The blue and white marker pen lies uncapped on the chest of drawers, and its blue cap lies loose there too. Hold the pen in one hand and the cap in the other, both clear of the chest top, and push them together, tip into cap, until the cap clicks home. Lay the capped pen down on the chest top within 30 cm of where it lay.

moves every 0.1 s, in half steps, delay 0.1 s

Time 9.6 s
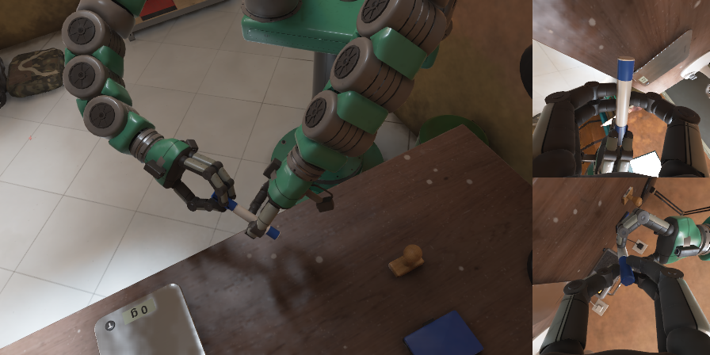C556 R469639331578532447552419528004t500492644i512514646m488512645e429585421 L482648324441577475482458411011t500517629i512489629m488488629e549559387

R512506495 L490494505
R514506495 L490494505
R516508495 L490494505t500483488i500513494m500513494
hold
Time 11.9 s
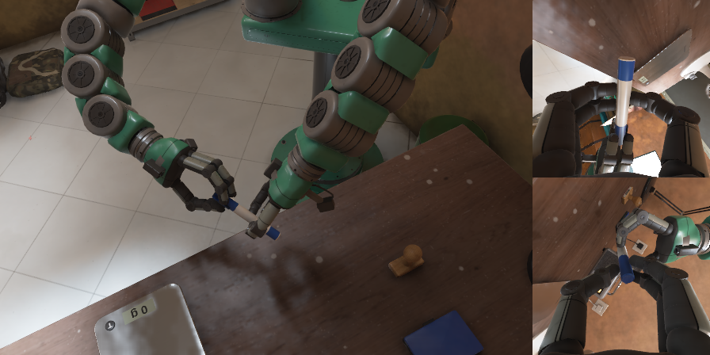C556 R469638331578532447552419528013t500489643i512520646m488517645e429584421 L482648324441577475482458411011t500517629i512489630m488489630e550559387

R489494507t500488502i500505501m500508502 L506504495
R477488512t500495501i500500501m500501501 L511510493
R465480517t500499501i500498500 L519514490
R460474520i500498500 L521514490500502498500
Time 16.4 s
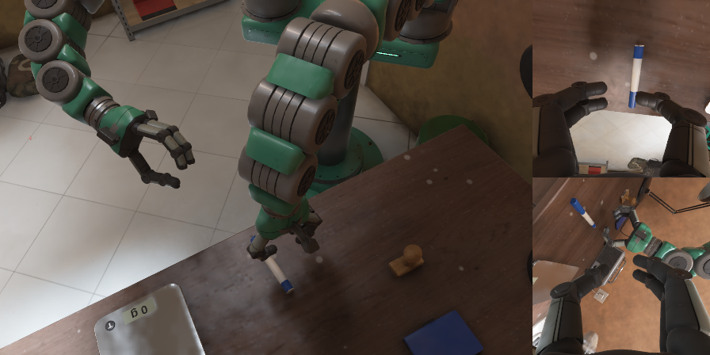C556 R451628341578532447552419528032t500475645i512524647m488524647e419579430 L496661320501600498416500446035t500526630i512475631m488475631e528578374

hold
hold
hold
hold
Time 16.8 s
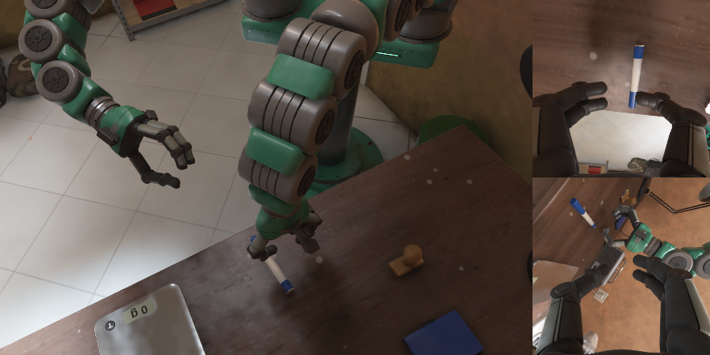C556 R451628341578532447552419528032t500475645i512524647m488524647e419579430 L496661320501600498416500446035t500526630i512475631m488475631e528579374

hold
hold
hold
hold
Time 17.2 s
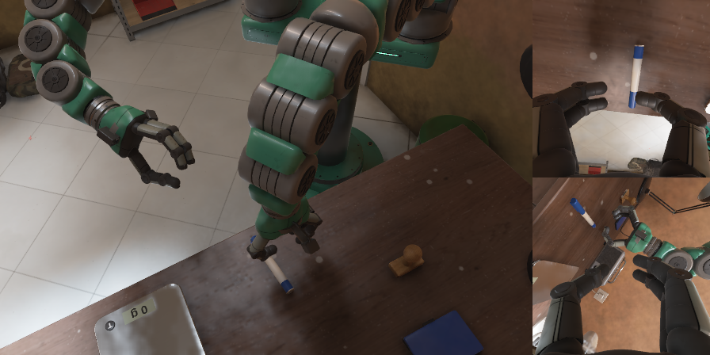C556 R451628341578532447552419528032t500475645i512524647m488524647e419579430 L496661320501600498416500446035t500526630i512475631m488475631e528579374

done
